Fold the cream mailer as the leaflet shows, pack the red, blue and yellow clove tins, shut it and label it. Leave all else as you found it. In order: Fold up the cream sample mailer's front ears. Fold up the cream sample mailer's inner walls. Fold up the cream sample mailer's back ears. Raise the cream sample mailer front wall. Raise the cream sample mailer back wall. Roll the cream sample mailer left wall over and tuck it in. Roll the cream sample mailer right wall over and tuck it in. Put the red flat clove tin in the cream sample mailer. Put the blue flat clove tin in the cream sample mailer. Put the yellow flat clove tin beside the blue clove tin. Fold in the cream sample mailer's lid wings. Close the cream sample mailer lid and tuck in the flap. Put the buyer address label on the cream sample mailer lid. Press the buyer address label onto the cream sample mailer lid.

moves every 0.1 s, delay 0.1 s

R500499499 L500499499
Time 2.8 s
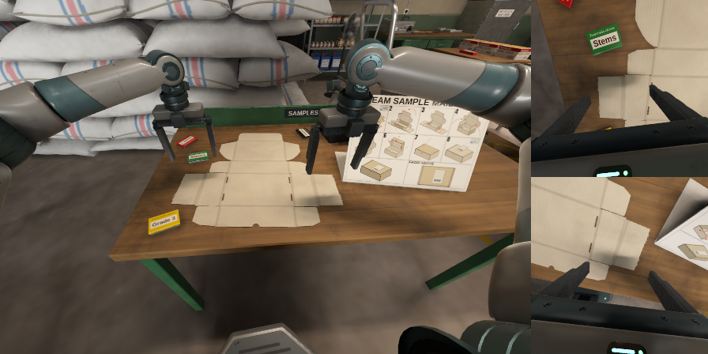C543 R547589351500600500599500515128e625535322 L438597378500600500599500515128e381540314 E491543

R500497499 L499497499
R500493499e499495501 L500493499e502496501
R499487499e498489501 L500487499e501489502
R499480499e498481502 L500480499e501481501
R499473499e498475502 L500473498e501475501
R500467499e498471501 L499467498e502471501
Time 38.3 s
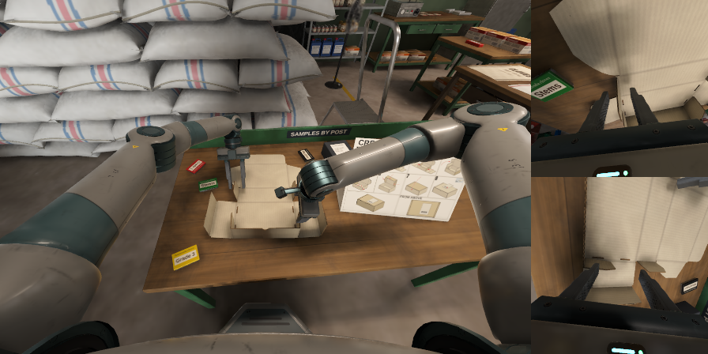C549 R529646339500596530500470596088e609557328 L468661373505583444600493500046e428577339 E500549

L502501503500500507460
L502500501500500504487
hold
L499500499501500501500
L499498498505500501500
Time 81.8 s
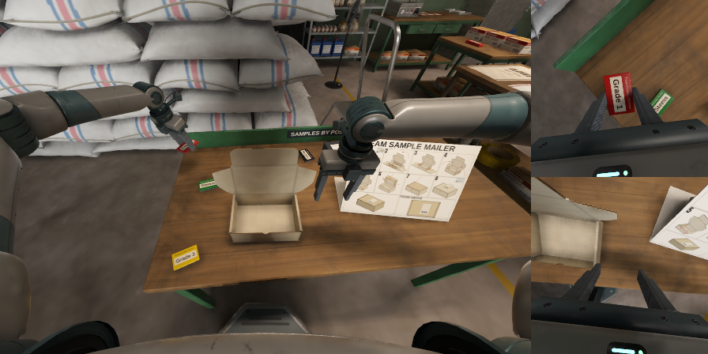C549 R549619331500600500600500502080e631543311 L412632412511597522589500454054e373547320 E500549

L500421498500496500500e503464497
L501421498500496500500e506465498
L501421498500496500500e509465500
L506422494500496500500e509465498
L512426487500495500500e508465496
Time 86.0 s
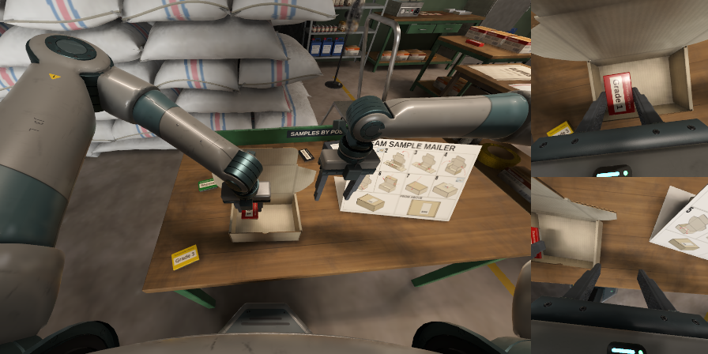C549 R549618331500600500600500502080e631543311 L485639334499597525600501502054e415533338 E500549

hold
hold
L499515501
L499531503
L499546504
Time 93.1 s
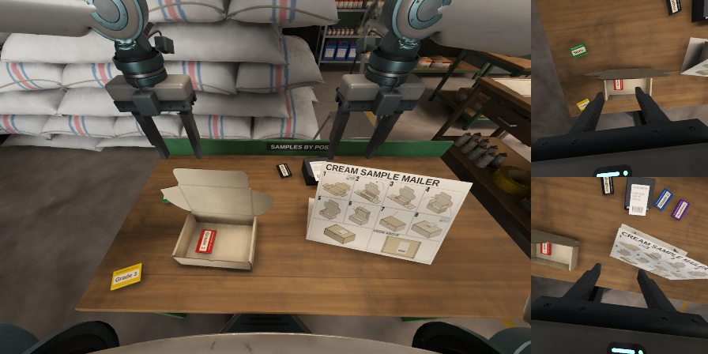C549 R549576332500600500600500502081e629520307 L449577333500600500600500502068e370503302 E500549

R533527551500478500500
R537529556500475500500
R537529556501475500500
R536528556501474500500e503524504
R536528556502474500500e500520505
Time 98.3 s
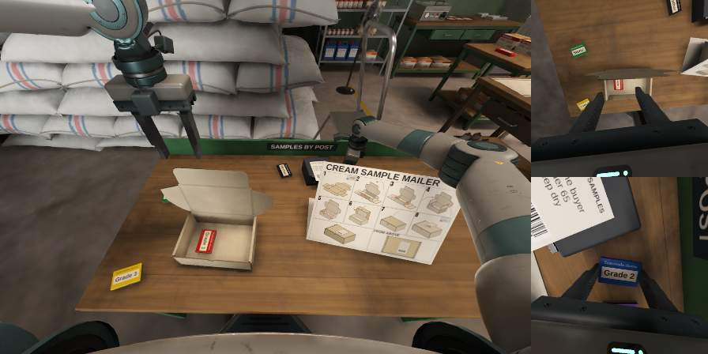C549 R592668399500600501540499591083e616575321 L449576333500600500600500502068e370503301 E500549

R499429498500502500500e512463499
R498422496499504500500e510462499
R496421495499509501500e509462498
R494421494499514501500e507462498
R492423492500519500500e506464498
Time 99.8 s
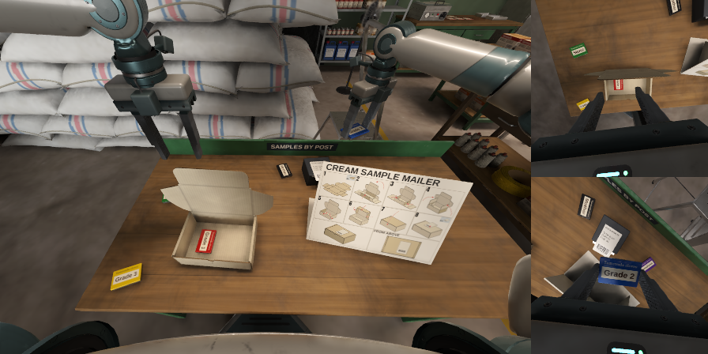C549 R576597385501600501590499543083e626538315 L449576333500600500600500502068e370503301 E500549

R449480455499526501500e491484504
R448480455499526501500
R451480456499525500500
R464486467499518500500
hold
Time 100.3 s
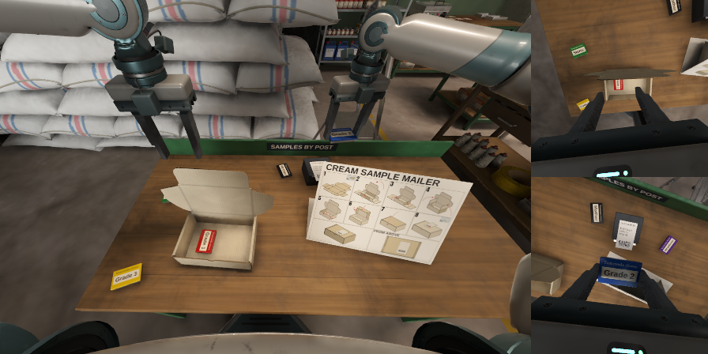C549 R555589367501600501600499505083e622530317 L449577333500600500600500502068e370503302 E500549

R492497493500504501500
R498499498
hold
hold
R500499498500500500500 B498502499
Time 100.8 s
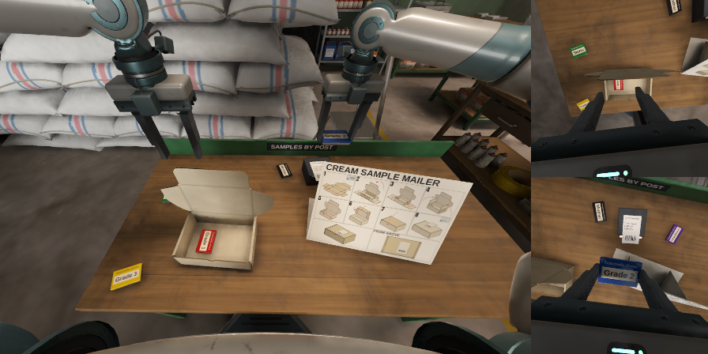C549 R551588364500600500600500499083e622530317 L449577333500600500600500502068e370503301 E500549

B492506498
B483513497
B473521496
L497498495 B464529494
R496496496 B457534492
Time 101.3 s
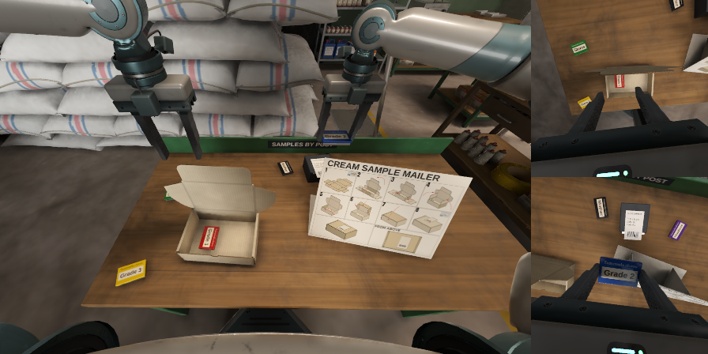C549 R551588363500600500600500499083e619530313 L448577332499600500600501502068e367503298 E500549

B452538491
B448541491
B446544491
B446544490
B447543490
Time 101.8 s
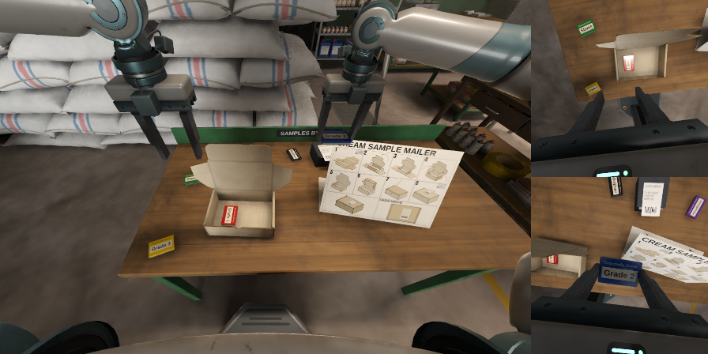C549 R551588364500600500600500499083e619530314 L449577333500600500600500502068e368503299 E500549

B449540491
B453537492
B460532493
B467526494
B476519496
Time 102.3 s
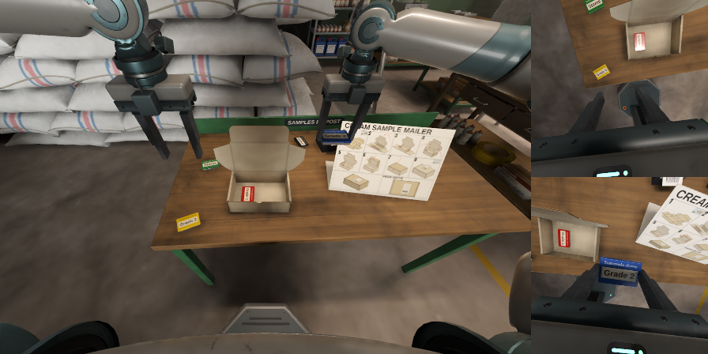C549 R551587364500600501600500499083e621530317 L449577334500600501600500502068e370503302 E500549

B485512498
hold
hold
hold
hold
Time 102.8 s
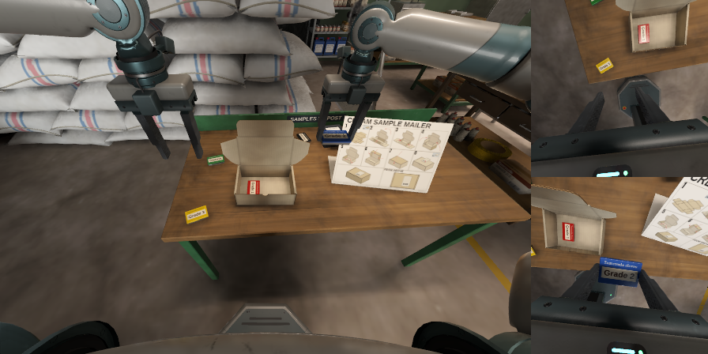C549 R551588364500600500600500499083e622530318 L449577334500600500600500502068e371503303 E500549

hold
hold
hold
hold
hold
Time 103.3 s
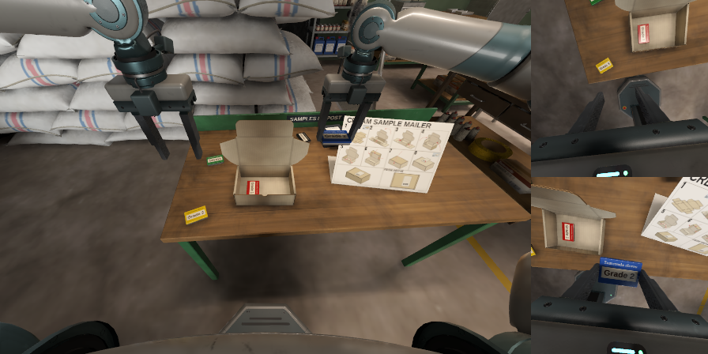C549 R551588364500600500600500499083e622530317 L449577333500600500600500502068e370503302 E500549

hold
hold
hold
R486516501 L494520501500497500540
R472533505 L489541504500494500540
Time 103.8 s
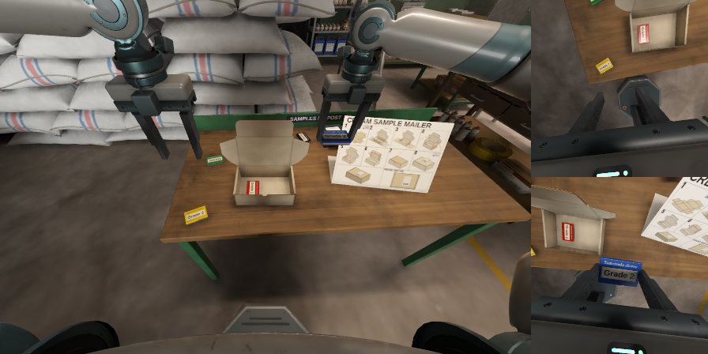C549 R551588364500600500600500499083e621530317 L449577333500600500600500502071e370504302 E500549

R460549508 L484560507500491500524
R455553510 L482565509500490500500e489533509
R454554509 L482566508500490500500e490533509
R455553508 L483565506501490500500e490534508
R456553508 L483565505501490500500e491536508
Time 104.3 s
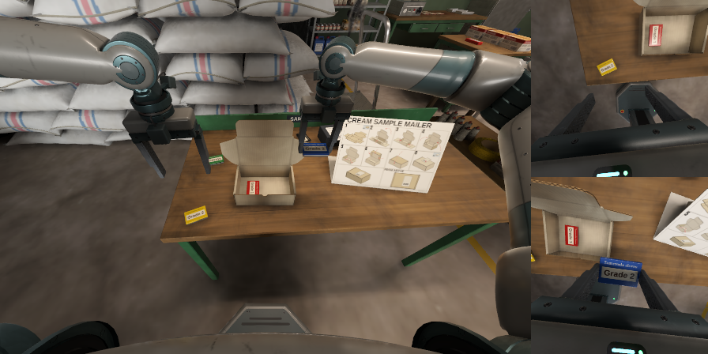C549 R538604367501600500600499499083e612538325 L444597336500600500599500513110e367514304 E500549

R456554508 L483566506501491500500e492537508
R455554509 L483566507500491500500e493537508
R455554509 L483566508500490500500e494538508
R456554509 L483566507500490500500e496538508
R458551508 L483566507501490500500e497537507
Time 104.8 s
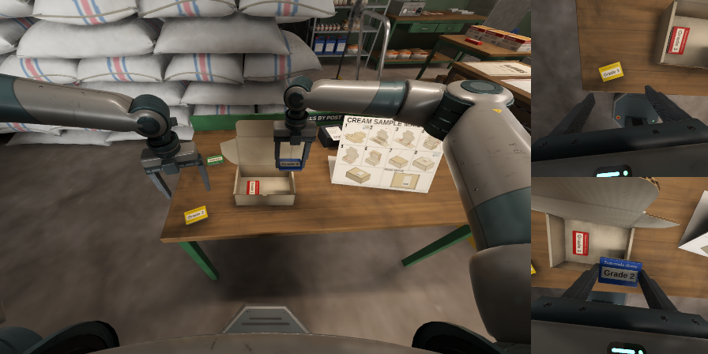C549 R520626371501600500600499499083e596550334 L437624339500600500597500526110e363528307 E500549

R470536505 L483566507501490500500e497538506
R483520502 L484562507501491500500e496541504
L489545504501493500500e498533503
Le498520501
L499508500
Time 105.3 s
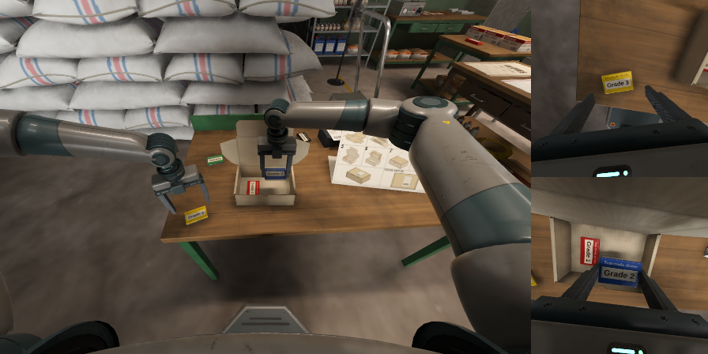C549 R509640373501600500600499499083e585558337 L430649342500600500592500538110e362543309 E500549

hold
hold
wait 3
R502499499 L502498499
hold
hold
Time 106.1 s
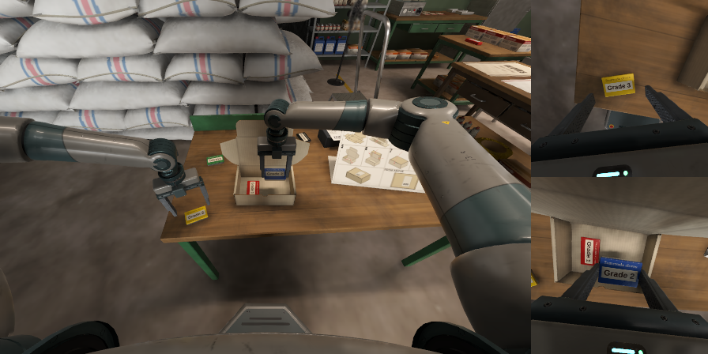C549 R509640373500600500600500499083e585558337 L430652343500600500592500539110e362545309 E500549

R502511511 L501509500
R501525522 L500519500
R501540526 L500528501
R501549521e481529501 L500530501
R501550513e485529499 L500527500
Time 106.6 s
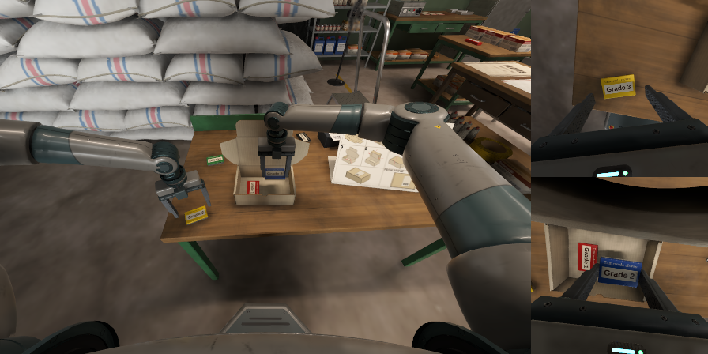C549 R509646379500600500600500499083e582563338 L430656343500600500592500539110e362548311 E500549

R501547506e488526498 L501523499
R501540502 L501520499
R501532500 L501518499
R501522499 L500513499
L501507499
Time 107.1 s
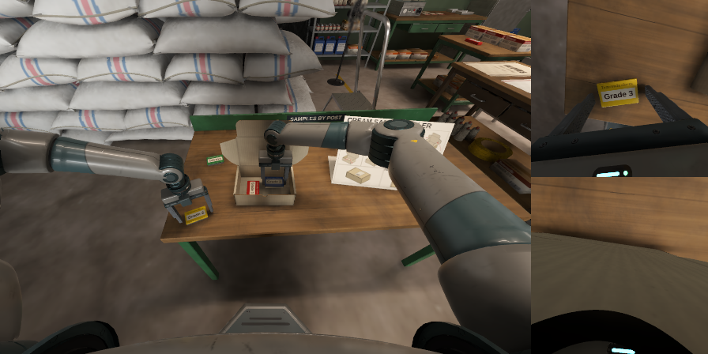C549 R509665382500600500600500499083e577572337 L430666343500600500592500539110e364554312 E500549

hold
R501499499500500500514 L501499499500500500470
hold
hold
R501499499
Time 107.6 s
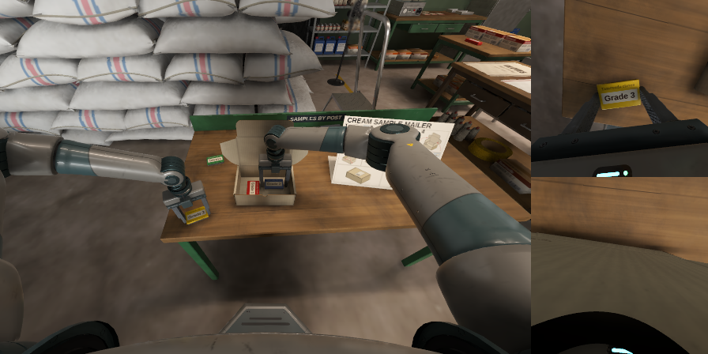C549 R509668382500600500600500500097e576574337 L430668343500600500592500539083e365555312 E500549

hold
L501499499500500500495
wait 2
R501477495 L505476501
R501455490 L512454502500501500500
R501435483e517463503 L525438506501503500500e512464510
R503431476500499500500e520460501 L538438508500505501500
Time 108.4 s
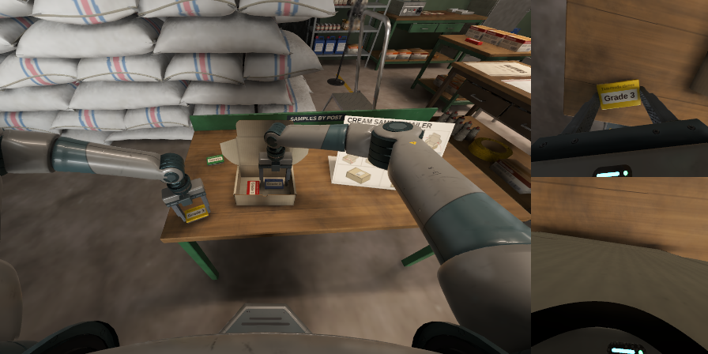C549 R509660380500600500600500499097e580569337 L431661344500600500592500539083e365550312 E500549

R513434476500495500500e526461498 L551444512500507501500
R525440478499490500500e533465494 L559451515500508500500
R541448484499483500500e543468489 L564461516500509500500
R551454488499479500500 L568469517500511500500
R557458491499476500500 L572479517500513500500
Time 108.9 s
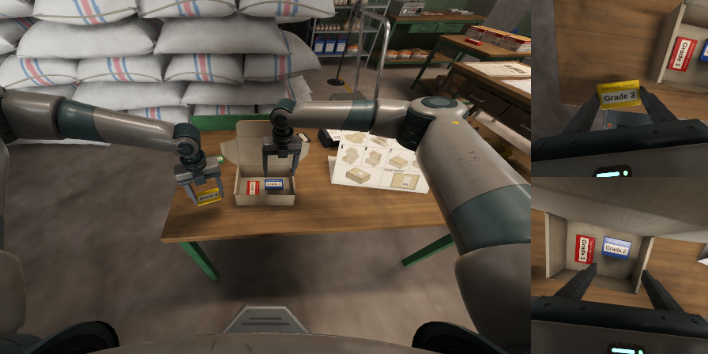C549 R517636373500600501599500511097e594554334 L452641349500600500595500530083e381538324 E500549

R558460492499475500500 L574487519500514500500
R559462493499475500500 L575494519500514499500e568504532
R558462493500475500500 L575499519500513499500e571507529
R558462493500475499500 L575503519501512499500e571510525
R558462492500475499500 L575505519501511499500e571513521
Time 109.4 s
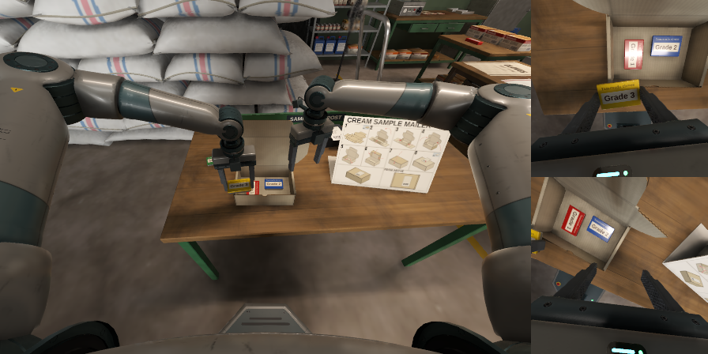C549 R537622370500600500591500541097e610547327 L477637356499600499599501513083e402538334 E500549

R559462493499475499500 L574508519501509499500e572516517
R555463493499476500500 L570509518501508499500
R540472495500483500500 L551506513
R522484496500490500500 L528503507
hold
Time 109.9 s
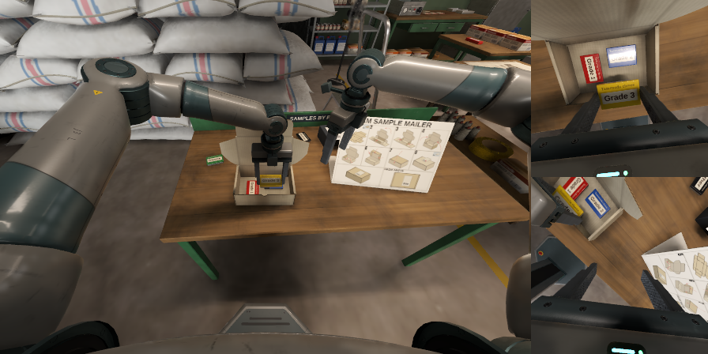C549 R560607368499600500572500569097e627541314 L507639364500600500600500500083e430543341 E500549

hold
hold
L499499499
hold
L500502499
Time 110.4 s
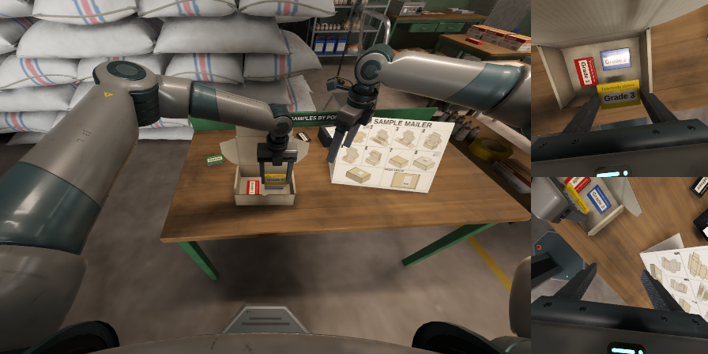C549 R561606368500600500571500571097e628541314 L508640364501600500600499500083e431543341 E500549

L499515501
L498531503
L498545504
L499550504e510535501
L500548503e513532501
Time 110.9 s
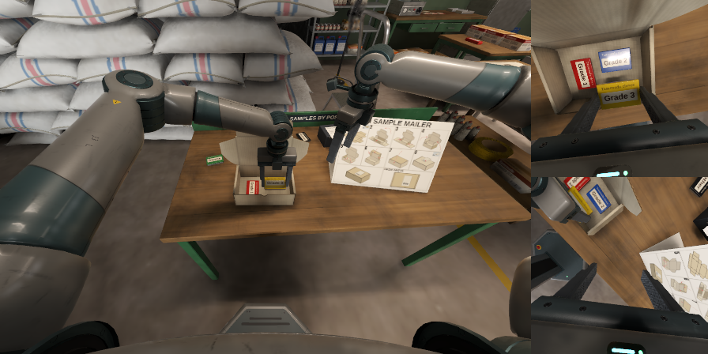C549 R561606368500600500571500571097e627540314 L508649366500600500600500500083e433551342 E500549

Re497497502 L500542501
L499536500
L499529500500500500514
L498519500
hold
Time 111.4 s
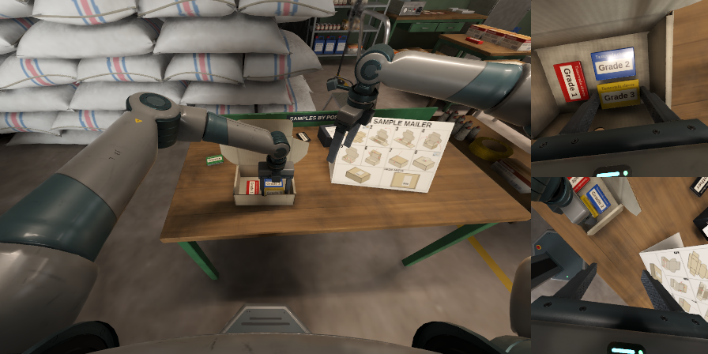C549 R561606368500600500571500571097e627539314 L508664366500600500600500500097e435559342 E500549

hold
hold
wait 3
L498499498
hold
hold
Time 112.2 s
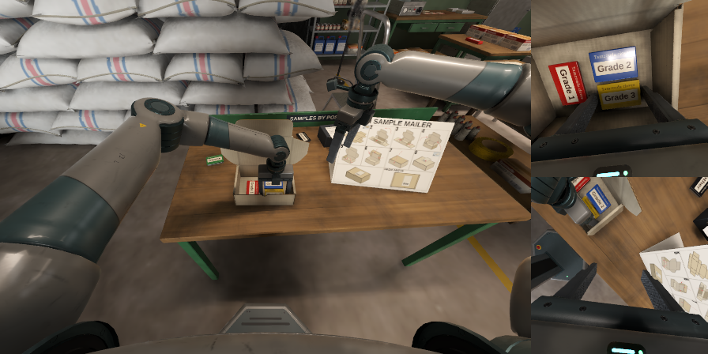C549 R561606368500600500571500571097e627539314 L508667366500600500600500500097e436561341 E500549

L498499499
hold
hold
L499482498
L499465498
L500450497
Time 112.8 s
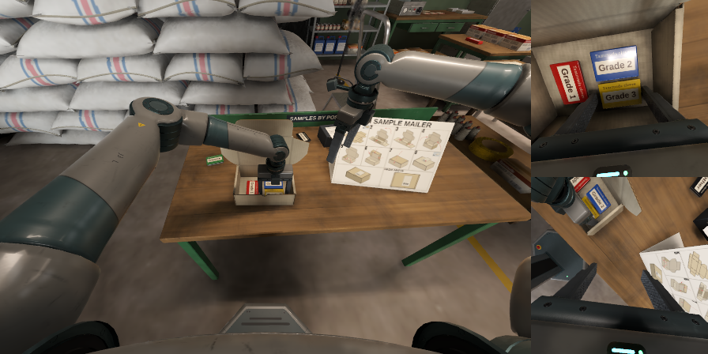C549 R561606368500600500571500571097e627539314 L508665366500600500600500500097e435561341 E500549

Re498500502 L499445495e492466500
L499445494e492464499
R498498500500499499460 L497445494500502500460
R491497504500492499460 L488448498500508500460
R483494509500484500463 L477449503500515500460
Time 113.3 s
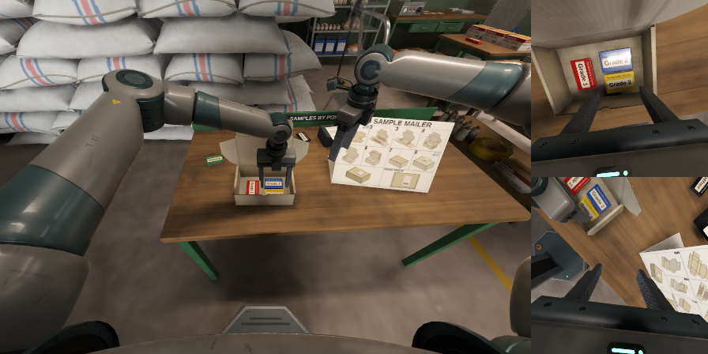C549 R561606368500600500570500571062e627539314 L508644365500600500600500499071e432547342 E500549

R477492512500478500500 L467452508500521500482
R474491514500475500500 L463455509500524500500
R474491514500475500500 L463459509499525500500e468479492
R474491515500474500500 L465463508500525500500
R475492516501474500500 L467468508500524501500
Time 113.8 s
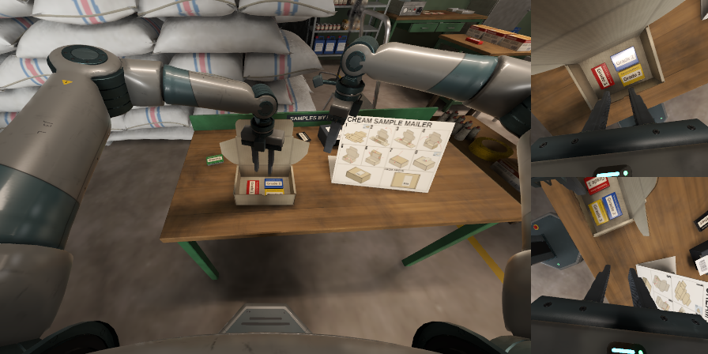C549 R552603374500600499543501590040e618539321 L494625368501600500594500467040e417535338 E500549

R475494519501474500500 L468473508500524501500
R474497524501474500500 L469477508500524501500
R474501531500475500500 L469479508500525500500
R477511542500479500500 L470481508500525500500
R481518550501483500500e454511523 L471482507500525500500
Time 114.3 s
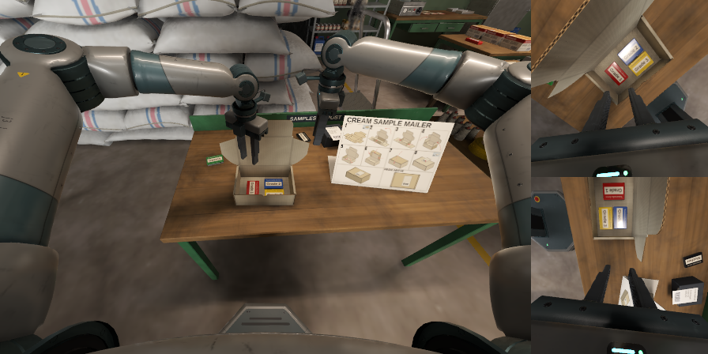C549 R543602383500600499512501599040e609539327 L483616372500600500580500440040e409532336 E500549

R488518540 L471483507500525500500
R495511524 L472483507500525500500
L472483507500524500500e483497493
L472483506500524501500e483496492
L472483506500524501500e485497493
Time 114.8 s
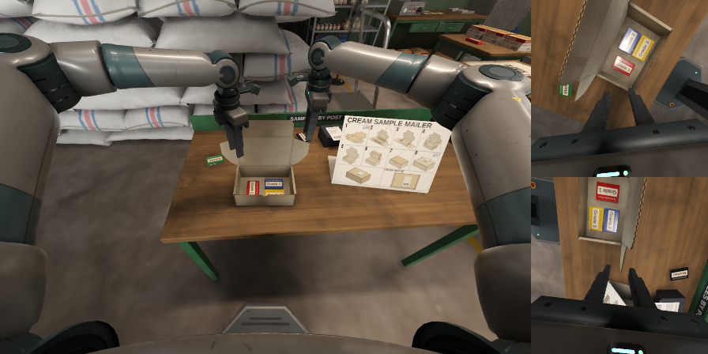C549 R539608395500600500501500600040e598542332 L471609375501600500553500415040e398530331 E500549

R500499499500500500500 L472483508500525501500e486497493
L472484510500525500500
L473486512500525500500
L475489517500525500500
L478494524500524500500
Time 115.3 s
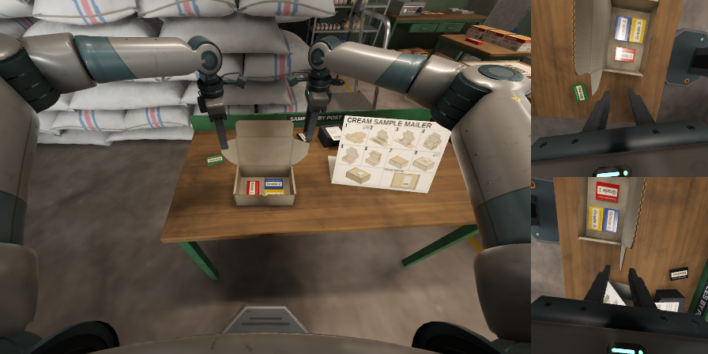C549 R539608395500600500501500600040e598542332 L461604379501600500524500403040e393529329 E500549

L487506538500520500500
L496516547500516500500
L502516539e530514516
L503511523501505501500e521507510
Le510501504
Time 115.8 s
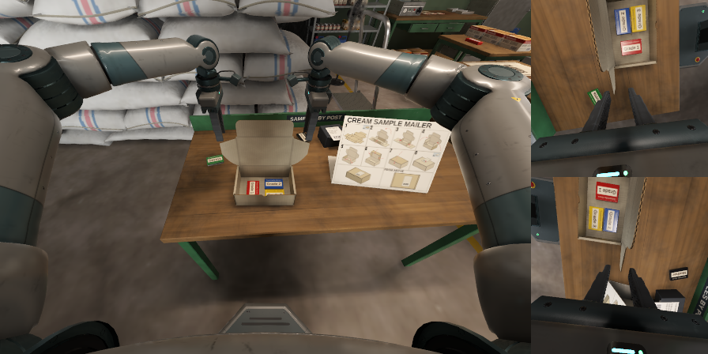C549 R539608395500600500501500600040e598542332 L457607394501600498501498400040e397534332 E500549

L500499500
hold
hold
hold
L501500500
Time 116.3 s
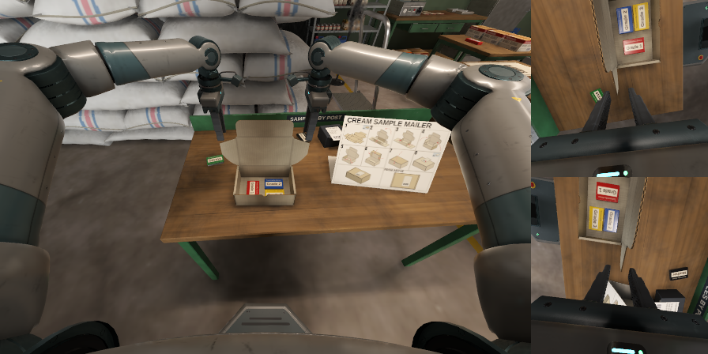C549 R539608395500600500501500600040e598542332 L458608395500600500500500400040e399534333 E500549

R499500499 L501500500
hold
L501499499
hold
hold
R497516500 L503516500
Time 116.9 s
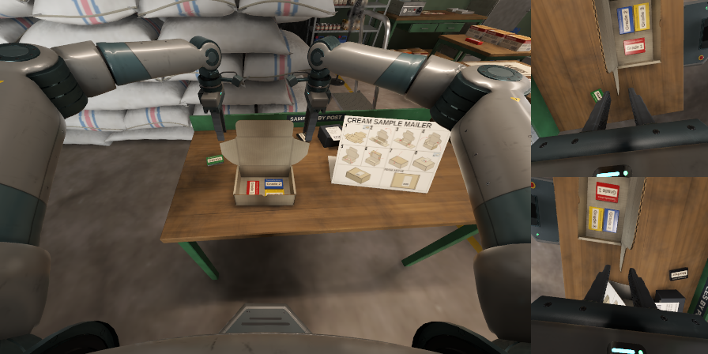C549 R539608395500600500501500600040e597542332 L458608395500600500500500400040e400534333 E500549

R495532501 L506532501499501500500
R494544501499500500500 L507544501
R495543501 L506543501
R497530499499500500500 L503530500
hold
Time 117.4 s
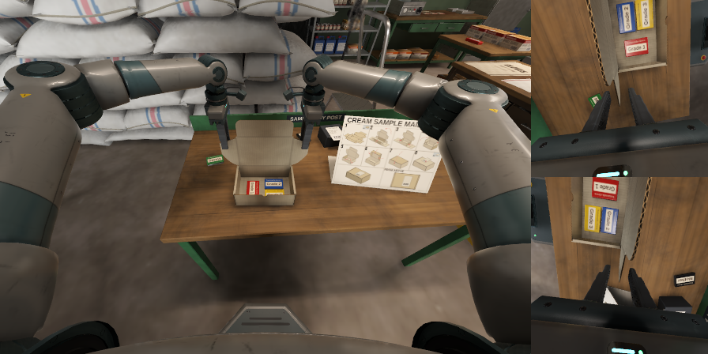C549 R537621396500600499501501600040e595549333 L460621396500600499499499400040e402541334 E500549

hold
R500499498
hold
R500499500500500500460 L500500499500500500460
hold
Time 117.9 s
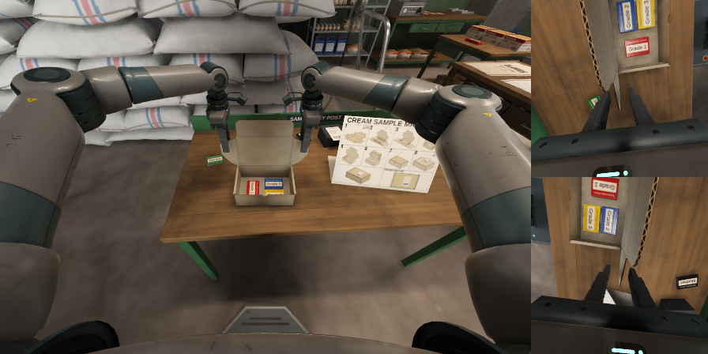C549 R537623396500600499501501600037e595551334 L460623396500600499499499400037e402543335 E500549

R500499499 L500499499
hold
R500499498500501500500 L500499498500498500500
R500499495500508500500 L500498495500492500500
R500499492500516500500 L501498493500484500500e501497500
R499499490500522500500e502497499 L501498490500478500500
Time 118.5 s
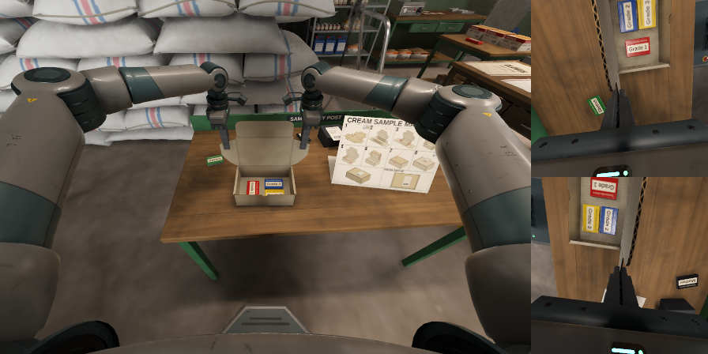C549 R537623396500600499502501600002e595551334 L460623396500600499501499400002e402543335 E500549

R499499489500525500500e501496500 L502498490500475500500
R498499489500526500500e501499500 L503498489500473500500
R497499490499527499500e500501499 L503499490499473500500
R496498490499527499500e497501501 L504499490499473500500
R496499490499527499500 L504499490499473500500
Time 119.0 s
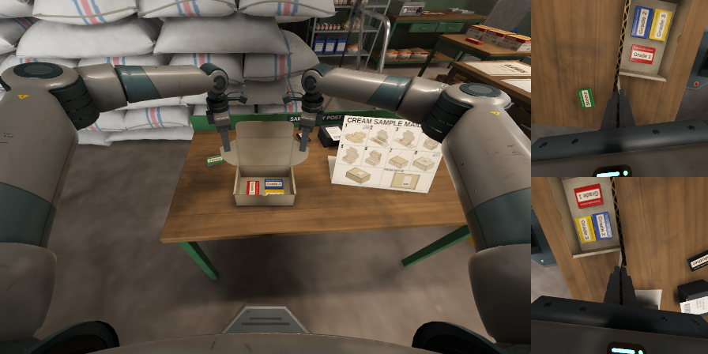C549 R536623392500600499534501594002e598550333 L461623393500600499533499406002e400541334 E500549

R495499491500526500500 L505498490500473500500
R495499491500526500500 L506498490500474500500
R494499491500526500500 L506498491500474500500
R494498492500527499500 L507498492500474500500
R493499492500527499500 L507499493500474500500e506496502
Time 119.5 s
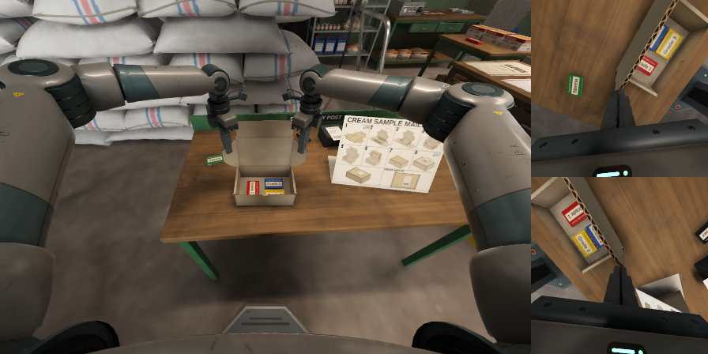C549 R534623389500600499565501576002e598550333 L462623389500600499565499424002e400540334 E500549

R492499493500527499500 L508499493500473500500
R492499493500527500500 L508499493500473500500
R492499494500526500500e493500503 L509499494500473500500
R491499494499526500500e492499503 L509498494500474500500
R491499495499526500500e490498504 L509498495500474500500
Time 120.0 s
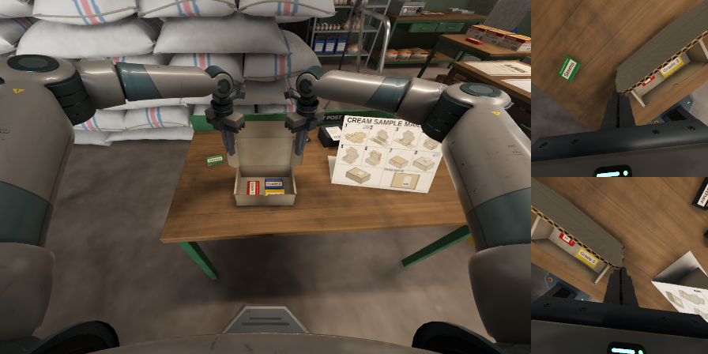C549 R531623387500600499588500547002e597550333 L465623387500600499588499452002e401538334 E500549

R491499495500527500500 L509499496500474500500
R491499496500526499500 L509499497500474500500
R491499497500526499500 L510499497500474500500
R490499498500526500500 L510498498500473500500
R490499498500527500500 L510498498500473500500
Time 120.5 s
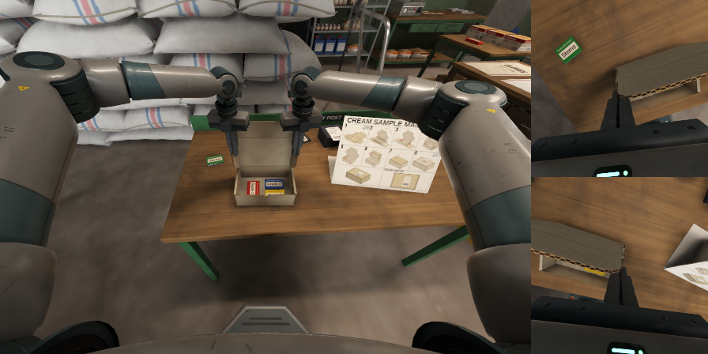C549 R528623385500600499599500513002e595549334 L469623386500600499599500486002e403537335 E500549

R491499498501525500500 L509499498502475500500
R494502492508518500500 L506502492508482500500e498493498
R497506484516510500500e519498493 L503506485516490500500e486488493
R499510478522504500500e528497489 L501510478523496500500
R500512475525501500500e527501489 L500512475525499500500
